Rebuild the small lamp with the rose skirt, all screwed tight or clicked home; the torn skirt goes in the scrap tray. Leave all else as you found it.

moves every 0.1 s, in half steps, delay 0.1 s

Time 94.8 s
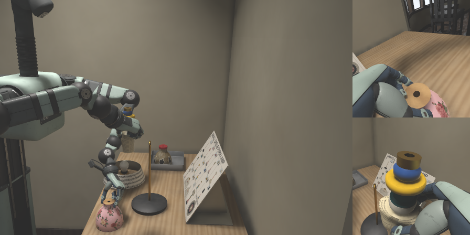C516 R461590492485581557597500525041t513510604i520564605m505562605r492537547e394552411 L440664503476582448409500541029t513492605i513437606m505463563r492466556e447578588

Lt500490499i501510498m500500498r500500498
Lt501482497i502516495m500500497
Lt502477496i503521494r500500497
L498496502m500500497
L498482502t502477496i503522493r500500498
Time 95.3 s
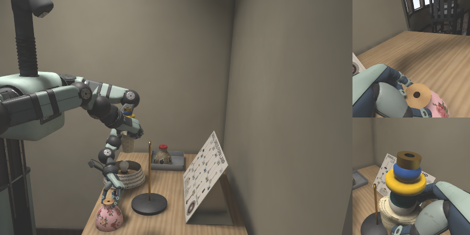C516 R461590492485581557597500525041t513510604i520564605m505562605r492537547e394552411 L440664503476582448409500541026t513490604i513439605m505463560r492466554e447578588

L500462502m500500497r500500498
Rt504519497m499492498 L500434502r500500498
L500410504e505430520
L507394514500498500500m500500497r500500498e498410536
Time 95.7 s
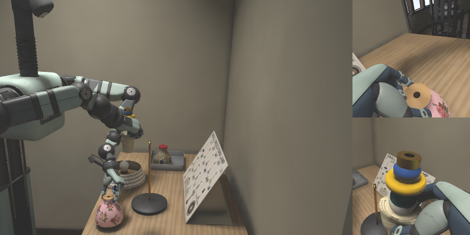C516 R461590492485581557597500525041t513510604i520564605m505562605r492537547e394552411 L440657503476582448409500541026t512490604i514440605m505463557r492466551e447572589

L516388529500496500500e489400547
Rt501519497e506504502 L531400554500494500500e474410567
L544422575500492500500m500499498r500499498
L553438589500490502500
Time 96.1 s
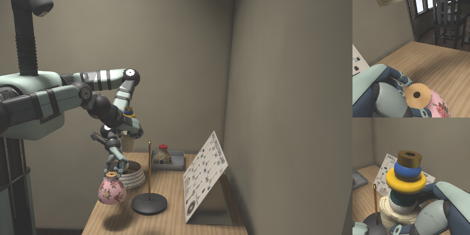C516 R461590492486581557597500525041t514510604i520564605m505562605r492537547e394552411 L444635509478582447408501539026t512490604i514440605m505463554r492466549e445552600

L555440591500490502500
L542424573500488500500
L527402548500486500500t504477496r499499499
L513384523500486500500
